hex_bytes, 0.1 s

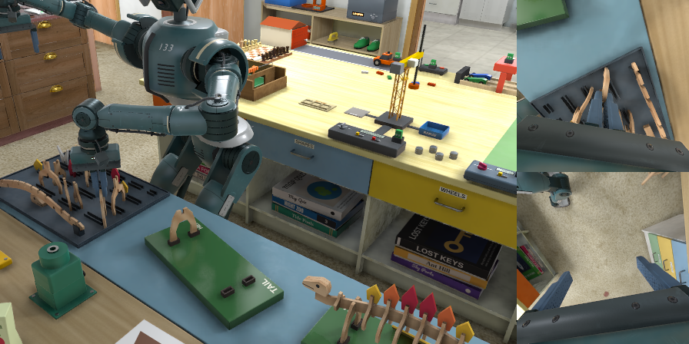R -802 466 1639, 1 100 1, -73 1 -68, 110. L -380 647 1046, -1 100 0, -97 -1 -25, 5. Base. Camera 745, 1 49 87, 100 -3 0

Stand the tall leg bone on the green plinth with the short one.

800800800800800800000800800799800800800FFF800800800
